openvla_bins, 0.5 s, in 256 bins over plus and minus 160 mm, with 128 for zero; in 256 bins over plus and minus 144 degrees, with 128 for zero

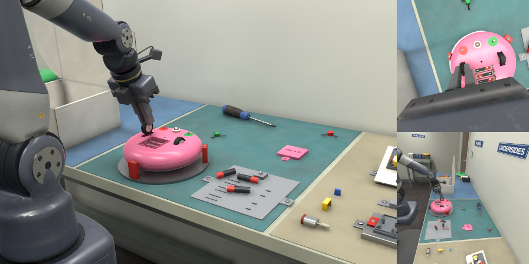R -127 -33 1083, 25 75 61, 81 19 -56, 11. Base. Camera 464, -5 -93 -36

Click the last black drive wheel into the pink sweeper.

128 137 131 128 128 128 1 128 128 128
